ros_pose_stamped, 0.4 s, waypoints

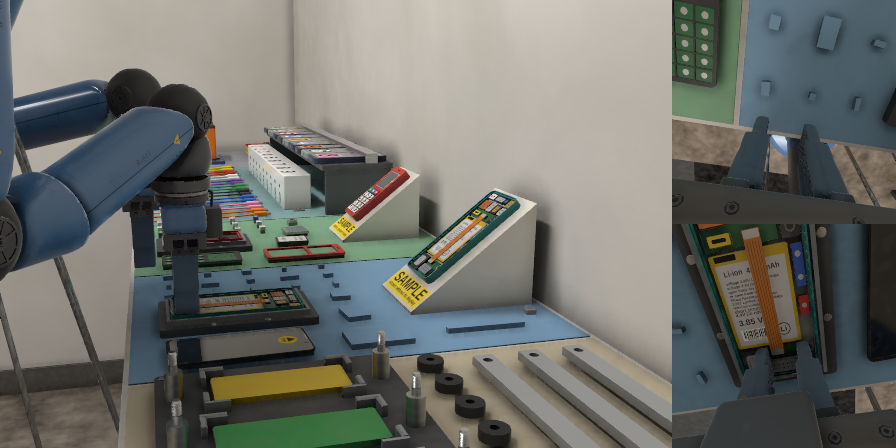R 238 -2 24, -1 0 -100, 2 -100 0, 25. L 186 162 39, 0 0 -100, 1 -100 0, 30. Base. Camera 224 -891 314, 22 95 -22, 97 -23 0
right_pose: {position: {x: 0.2385, y: -0.0022, z: 0.0235}, orientation: {x: 1.000, y: 0.010, z: -0.003, w: 0.001}}
right_gripper: {position: 0.0247}
left_pose: {position: {x: 0.1865, y: 0.1621, z: 0.0390}, orientation: {x: 1.000, y: 0.006, z: 0.001, w: 0.002}}
left_gripper: {position: 0.0300}
base: {forward: 0.0000, left: 0.0000, turn_left: 0.000}

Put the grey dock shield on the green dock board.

right_pose: {position: {x: 0.2385, y: -0.0022, z: 0.0228}, orientation: {x: 1.000, y: 0.010, z: -0.003, w: 0.001}}
right_gripper: {position: 0.0397}
left_pose: {position: {x: 0.1863, y: 0.1621, z: 0.0392}, orientation: {x: 1.000, y: 0.006, z: 0.001, w: 0.002}}
base: {forward: 0.0001, left: 0.0002, turn_left: 0.000}
